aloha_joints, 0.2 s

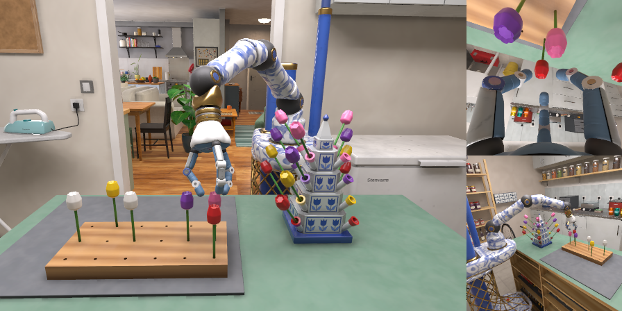R joints 33 53 3 56 21 52 -122, 694 -295 200, 46 10 -88, 13 98 17, 46, tips 0 -31 147, 27 15 147, -27 15 147. Torso joints 584. Base. Camera 1288 -275 452, -96 3 -28, 3 100 1
[0.576, 0.932, 0.053, 0.979, 0.368, 0.902, -2.136, 0.32, 0.000, -0.031, 0.147, 0.027, 0.015, 0.147, -0.027, 0.015, 0.147, 0.584, 0.000, 0.000, 0.000]

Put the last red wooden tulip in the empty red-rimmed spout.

[0.574, 0.953, 0.052, 0.973, 0.367, 0.874, -2.137, 0.32, 0.000, -0.031, 0.147, 0.027, 0.015, 0.147, -0.027, 0.015, 0.147, 0.584, 0.000, 0.000, 0.000]
